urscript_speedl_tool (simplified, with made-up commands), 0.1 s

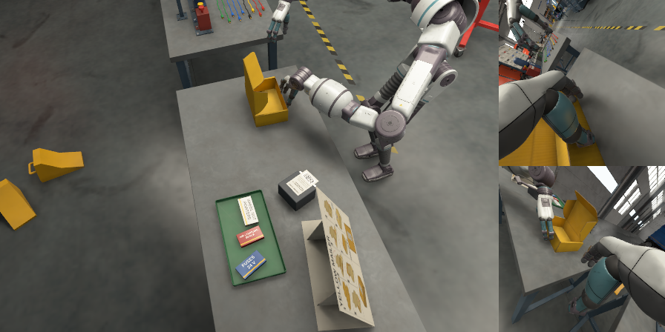R 71 1181 1719, -11 98 -14, -58 -18 -79, 100, tips 21 -2 153, 30 118 155, 6 118 154. L 86 1312 1370, -34 94 -3, 9 0 -100, 90, tips 21 -3 153, 30 -113 155, 6 -113 154. Base. Camera 2149, -6 81 58, 100 8 0

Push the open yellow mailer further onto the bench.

right: speedl(in_tool([0.000, 0.000, 0.000, 0.00, 0.00, 0.00]), a=5)
right: rq_move(42)
right: set_thumb([0.000, 0.000, 0.000])
right: set_index([0.000, 0.000, 0.000])
right: set_middle([0.000, 0.000, 0.000])
left: speedl(in_tool([0.000, 0.000, 0.000, 0.00, 0.00, 0.00]), a=5)
left: rq_move(62)
left: set_thumb([0.000, 0.000, 0.000])
left: set_index([0.000, 0.000, 0.000])
left: set_middle([0.000, 0.000, 0.000])
set_base([0.044, 0.000, -0.01])
